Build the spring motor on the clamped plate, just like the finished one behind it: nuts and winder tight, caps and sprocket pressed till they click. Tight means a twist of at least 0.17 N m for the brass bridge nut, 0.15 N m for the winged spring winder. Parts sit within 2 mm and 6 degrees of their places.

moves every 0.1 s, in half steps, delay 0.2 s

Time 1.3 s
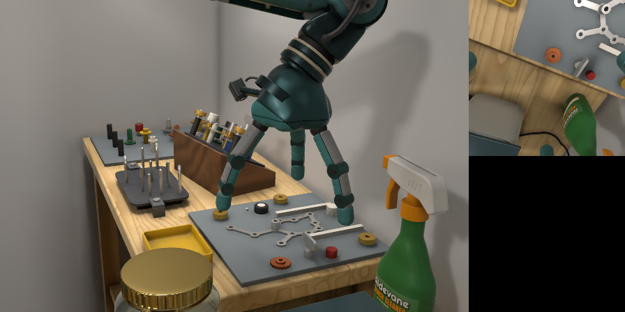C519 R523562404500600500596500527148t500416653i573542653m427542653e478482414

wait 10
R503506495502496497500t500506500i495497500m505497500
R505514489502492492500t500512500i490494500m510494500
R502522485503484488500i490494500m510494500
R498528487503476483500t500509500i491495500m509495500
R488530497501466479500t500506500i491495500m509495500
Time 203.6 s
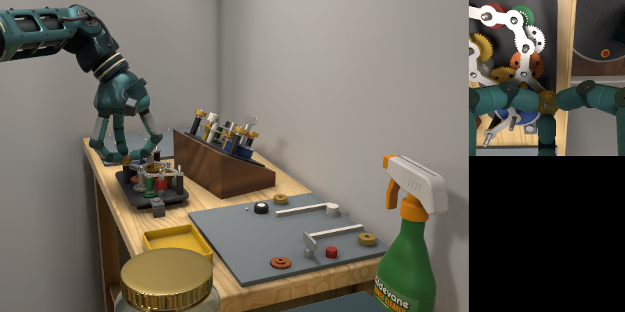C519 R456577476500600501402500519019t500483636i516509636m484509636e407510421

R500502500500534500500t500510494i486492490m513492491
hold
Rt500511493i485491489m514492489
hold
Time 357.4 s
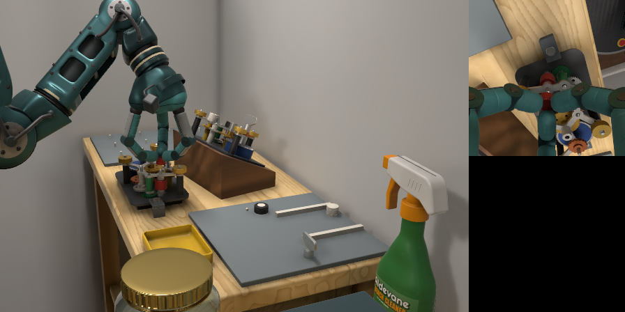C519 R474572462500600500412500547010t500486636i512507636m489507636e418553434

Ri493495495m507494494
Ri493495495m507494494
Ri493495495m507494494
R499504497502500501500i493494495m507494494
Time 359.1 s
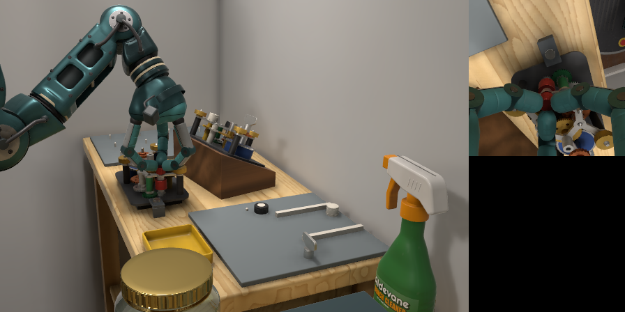C519 R474576462500600500412500547010t500486636i512507636m489507636e417553432

R500510500t500518485i479486479m521486478
R500512500i479486479m521486478
R500516500i479486480m521485479
R500520500i479486480m521485479
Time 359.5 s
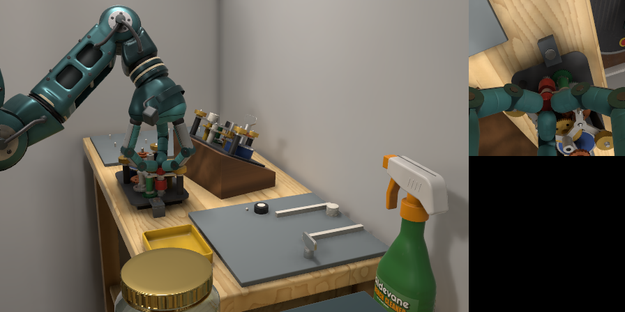C519 R474576462500600501412500547010t500486636i512507636m488507636e416553432

R500522500t500517487i478487479
hold
R500516500
R500506500
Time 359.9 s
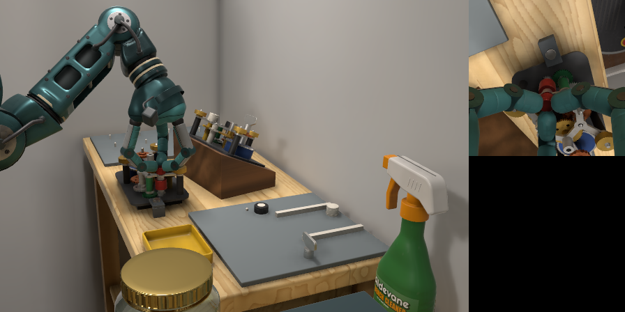C519 R474577462501600501412501547011t500486635i512507635m488507636e416553432

R500502500
R500500500
hold
hold
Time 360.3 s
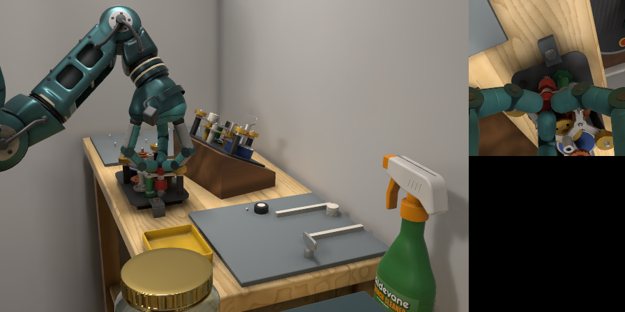C519 R474576462500600500412500547010t500486636i512507636m488507636e417553432

R500510500
R500516500
R500520500
R500522500
R500524500
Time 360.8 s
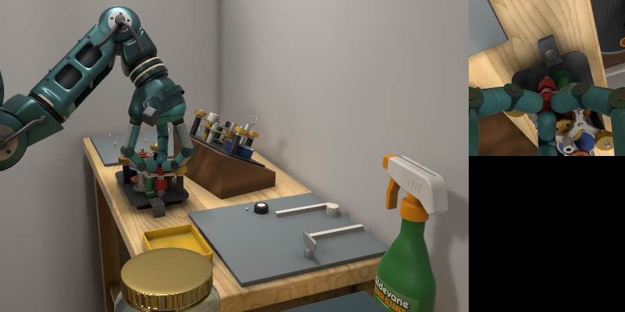C519 R474577462501600501412500547011t500486636i512507636m488507636e416553432

R500528500
R500528500
R500530500
hold
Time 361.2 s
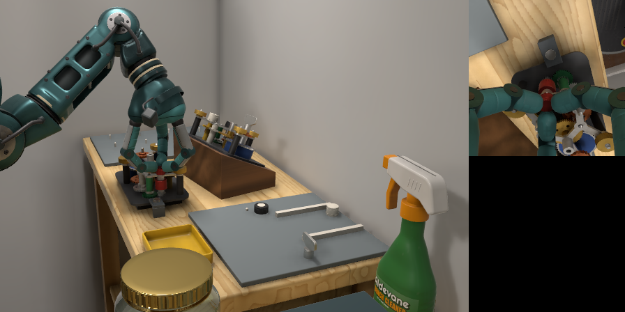C519 R474577462501600501412501547011t500486635i512507635m488507635e416553431

R500528500
R500514500
R500500500
R500498500
R500498500
